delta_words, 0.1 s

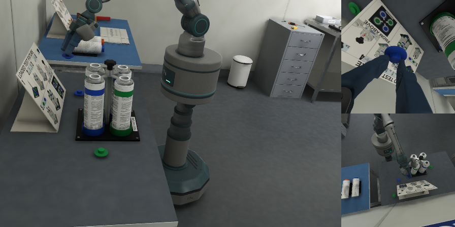R -405 539 1459, -39 85 -34, 66 0 -75, 23. Base. Camera 1584, 7 48 88, 99 -15 0

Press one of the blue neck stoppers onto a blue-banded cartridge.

R right 31 up 20 near 42 ccw 3 close 23 B500500500
